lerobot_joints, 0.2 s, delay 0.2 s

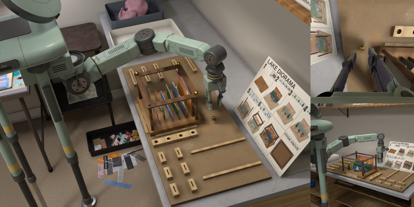R joints -6 102 88 73 79 96 30, 750 -311 108, 0 1 -100, -99 12 0, 33. Torso joints 618. Base. Camera 117 -1370 1126, 25 73 -63, 92 -39 -9
{"j1.pos": -6.3, "j2.pos": 102.3, "j3.pos": 88.3, "j4.pos": 72.7, "j5.pos": 78.8, "j6.pos": 95.5, "j7.pos": 29.8, "grip.pos": 27, "t1.pos": 617.6, "forward.pos": 0.0, "left.pos": 0.0, "turn_left.pos": 0.0}

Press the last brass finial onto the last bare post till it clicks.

{"j1.pos": -6.6, "j2.pos": 99.5, "j3.pos": 90.3, "j4.pos": 73.9, "j5.pos": 80.9, "j6.pos": 92.5, "j7.pos": 30.5, "grip.pos": 27, "t1.pos": 617.7, "forward.pos": -0.1, "left.pos": -0.1, "turn_left.pos": 0.0}
